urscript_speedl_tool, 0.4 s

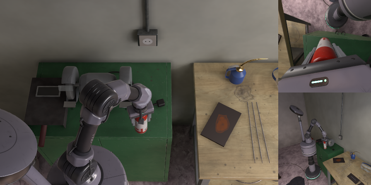R -54 1592 697, -2 100 0, -96 -2 -29, 62. Camera 1763, -3 88 47, 100 4 0

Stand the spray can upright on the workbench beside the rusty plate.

speedl(in_tool([0.132, -0.200, 0.009, 0.01, 0.00, -0.23]), a=5)
rq_move(133)
